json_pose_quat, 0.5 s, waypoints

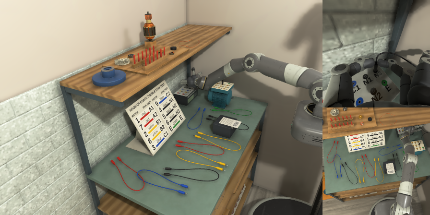R 945 -412 130, 77 -57 -28, -60 -80 -1, 6, tips 0 -16 158, 30 123 159, 0 13 160, -30 123 159. Base. Camera 160 1200 910, 47 -73 -49, -86 -51 -6
{"arm": {"position": [0.945, -0.412, 0.130], "rotation": [0.186, 0.758, -0.253, 0.572], "gripper": 0.006, "thumb": [0.000, -0.016, 0.158], "index": [0.030, 0.123, 0.159], "middle": [0.000, 0.013, 0.160], "ring": [-0.030, 0.123, 0.159]}, "base": [0.000, 0.000, 0.000]}

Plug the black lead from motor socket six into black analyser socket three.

{"arm": {"position": [0.945, -0.412, 0.123], "gripper": 0.000, "thumb": [0.000, -0.010, 0.158], "index": [0.030, 0.125, 0.157], "middle": [0.000, 0.004, 0.159], "ring": [-0.030, 0.125, 0.157]}}
